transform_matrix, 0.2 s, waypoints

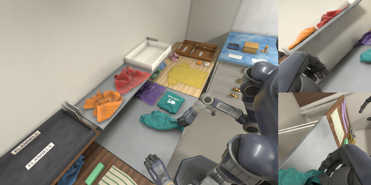R 340 -69 123, 52 3 -85, -5 100 0, 0, tips 15 47 121, 22 59 125, 4 59 124, -13 55 122, -27 56 109. L 360 292 222, 50 -28 -82, -71 40 -57, 40, tips 15 -19 124, 21 -74 125, 4 -74 125, -13 -75 122, -28 -77 109. Base. Camera 250 497 978, 43 -56 -71, -84 -54 -8
right matrix: -0.851 -0.052 0.522 0.340 -0.045 0.999 0.025 -0.069 -0.523 -0.002 -0.853 0.123; gripper: 0.000; thumb: 0.015 0.047 0.121; index: 0.022 0.059 0.125; middle: 0.004 0.059 0.124; ring: -0.013 0.055 0.122; little: -0.027 0.056 0.109
left matrix: -0.494 -0.712 0.499 0.360 -0.869 0.405 -0.283 0.292 0.000 -0.574 -0.819 0.222; gripper: 0.040; thumb: 0.015 -0.019 0.124; index: 0.021 -0.074 0.125; middle: 0.004 -0.074 0.125; ring: -0.013 -0.075 0.122; little: -0.028 -0.077 0.109
base: 0.000 0.000 0.000

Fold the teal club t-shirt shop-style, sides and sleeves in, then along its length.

right matrix: -0.862 -0.043 0.505 0.319 -0.039 0.999 0.018 -0.070 -0.505 -0.004 -0.863 0.109; thumb: 0.017 0.056 0.117; index: 0.020 0.049 0.122; middle: 0.004 0.056 0.123; little: -0.027 0.057 0.109
